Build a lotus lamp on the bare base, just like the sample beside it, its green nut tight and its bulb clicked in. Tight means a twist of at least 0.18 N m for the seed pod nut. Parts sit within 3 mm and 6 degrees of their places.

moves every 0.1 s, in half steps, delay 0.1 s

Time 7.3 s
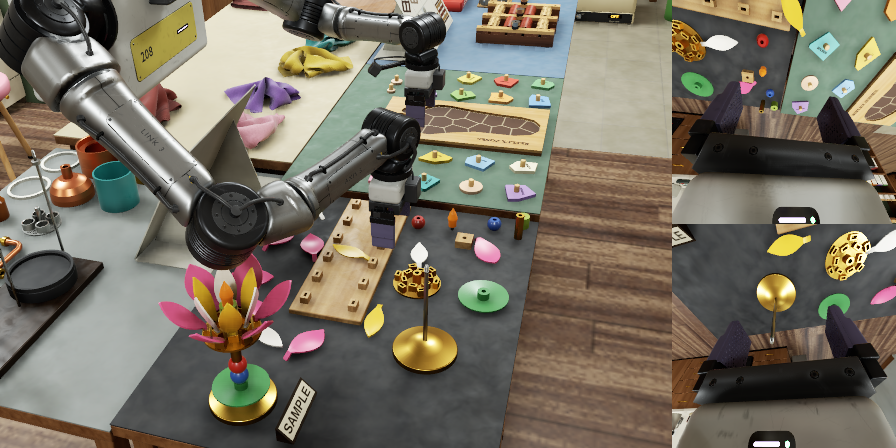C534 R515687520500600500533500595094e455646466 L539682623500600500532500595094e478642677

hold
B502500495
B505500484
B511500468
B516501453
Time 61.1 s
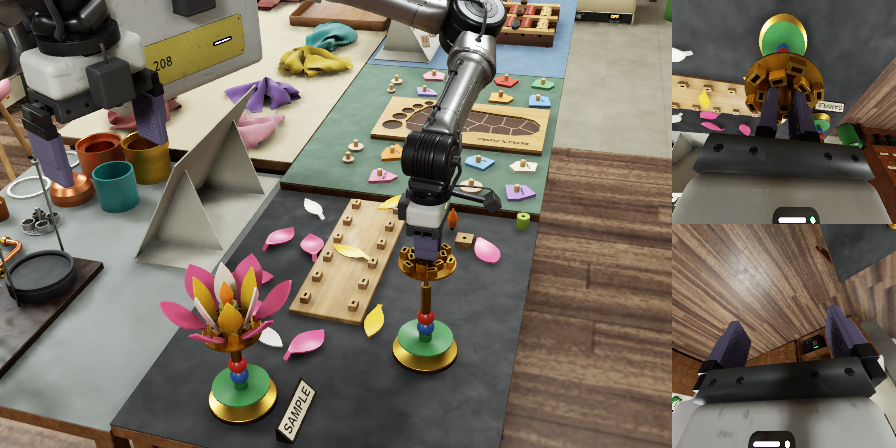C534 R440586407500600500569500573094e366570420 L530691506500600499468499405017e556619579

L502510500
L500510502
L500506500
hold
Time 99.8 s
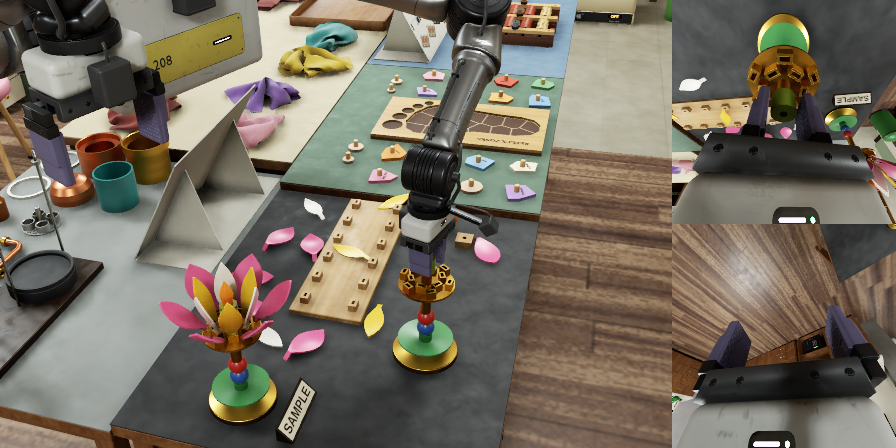C534 R441586408500600500569500573094e366570420 L530696506499600500462500407034e557610572

L500500500502384500500
L500502500500384500500
L500500500500384500500e498518514
L500500500500384500500
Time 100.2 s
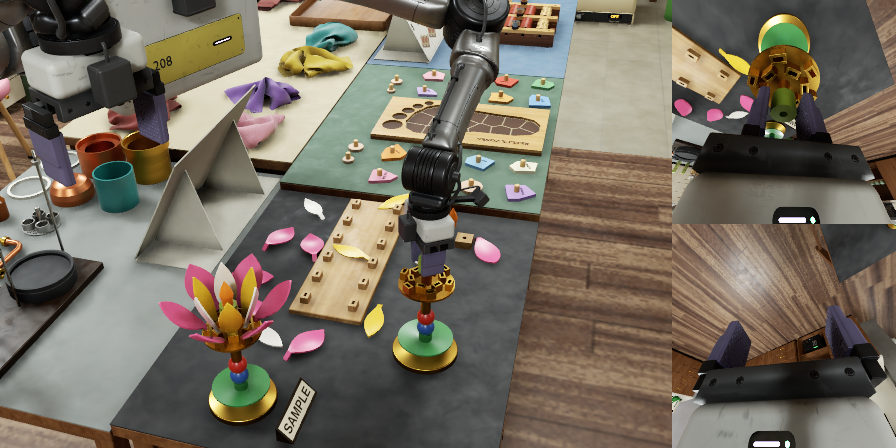C534 R441586408500600500569500573094e366570420 L529697506499600500547500412034e556615574

L500500500502384500500
L498502502502384500500
L500500500500384500500e496520510
L500500500500384500500
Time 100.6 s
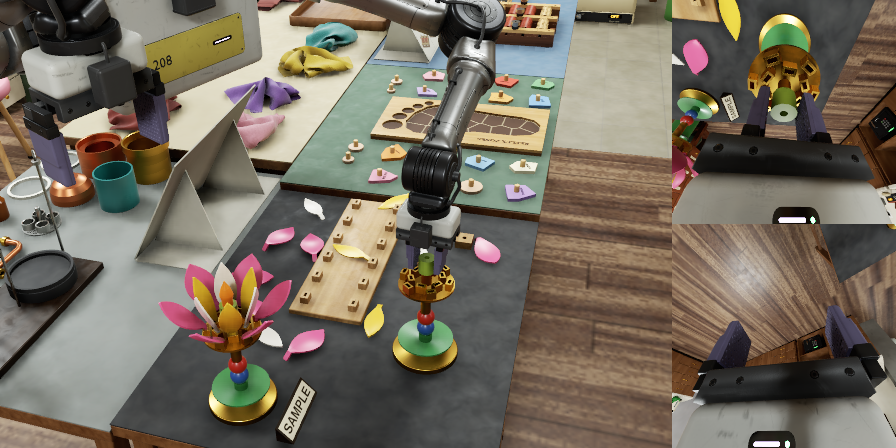C534 R441586408500600500569500573094e366570420 L529697506499600500598501480034e555620577

L500500500500384500500
L500500500500384500500
L500500500500384500500e492522510
L500500500502384500500
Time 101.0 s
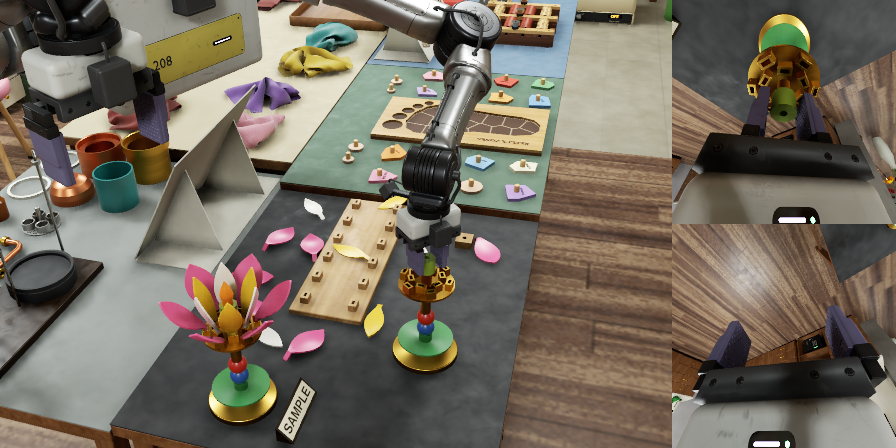C534 R441586408500600500569500573094e366570420 L529696506499600500578501562034e553625580

L500500500502384500500
L500500500500384500500e490526510
L500500500500384500500
L500500500500386500500
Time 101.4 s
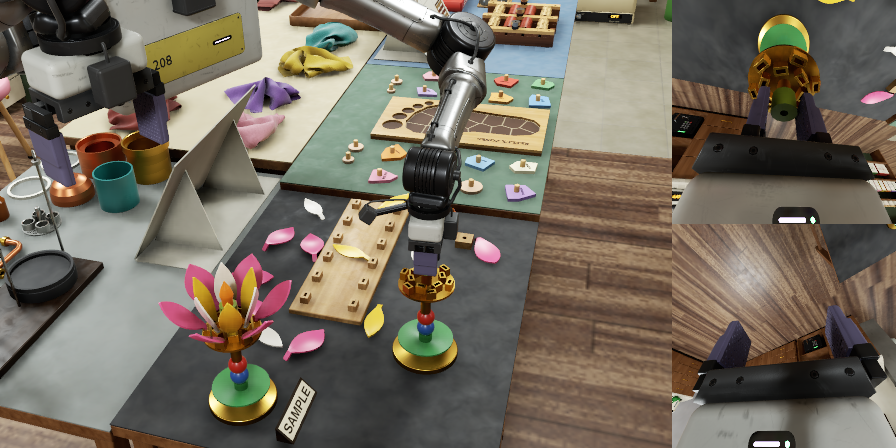C534 R441586408500600500569500573094e366570420 L530696506499600500502500600034e551631582

L498502500500414500500e492518506
L500502500500460498500
R500500500
hold
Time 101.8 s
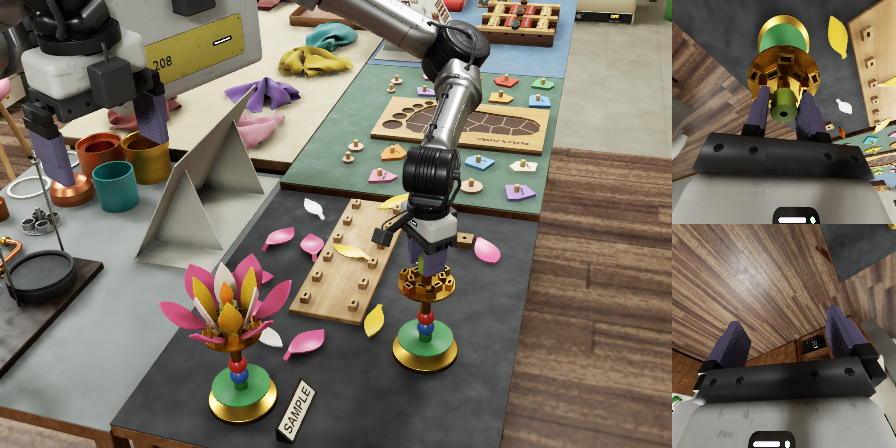C534 R441586408500600500569500573094e366570420 L530697506500600500454500589034e550633583

L498500500500502500483
hold
hold
hold
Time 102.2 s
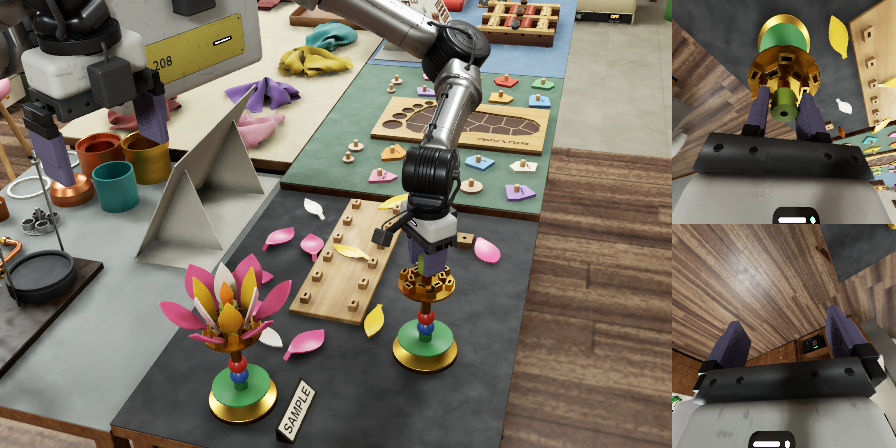C534 R441586408500600500569500573094e366570420 L529697506500600500454500589029e550633583

hold
hold
hold
L500500500500526500500
L500500500500566500500
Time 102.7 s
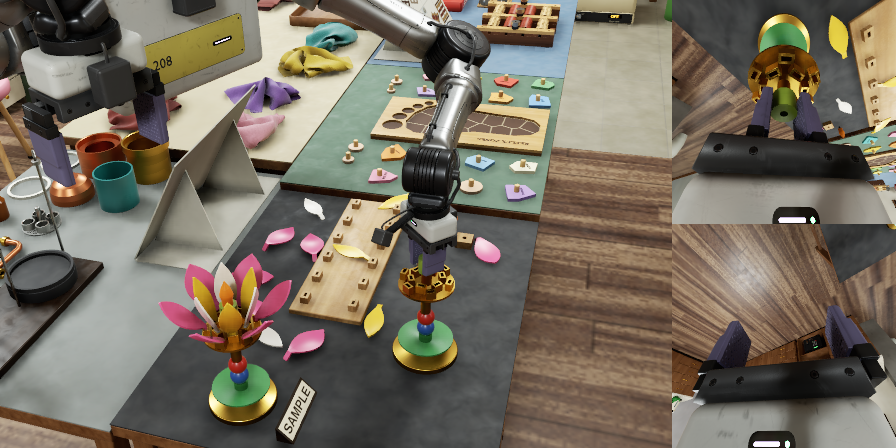C534 R441586408500600500569500573094e366570420 L529697506500600500456500590028e550633583

L500500500500590500500
L500500500500596500500
L500500500500596500500e510474488
L500500500500598500500
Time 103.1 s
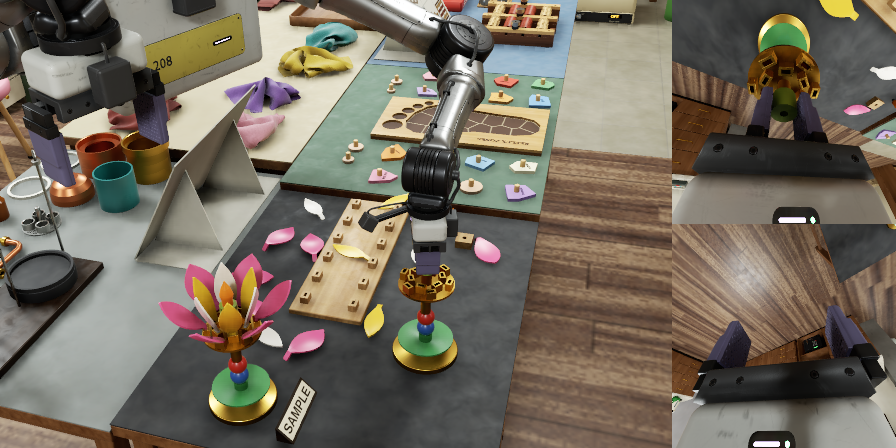C534 R441586408500600500569500573094e366570420 L529697506500600500521500598028e552629581

L500500500500598500500
L500500500500598500500
L500500500500598500500e508474488
L500500500500598500500
